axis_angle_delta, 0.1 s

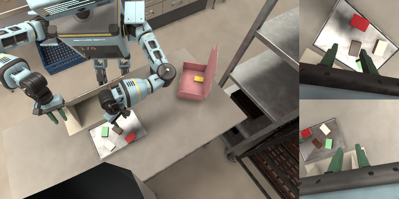R 572 -99 261, 36 15 -92, 39 -92 0, 30. L 528 155 122, 11 14 -98, 80 -60 0, 53. Base. Camera 878 331 1010, -47 -2 -88, 1 100 -2

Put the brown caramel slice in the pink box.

right position: 0.0 0.0 0.0
left position: 1.1 -3.0 -3.5; rotation: -0.81 -0.52 -0.27 0.3
base: 0.0 0.0 0.0
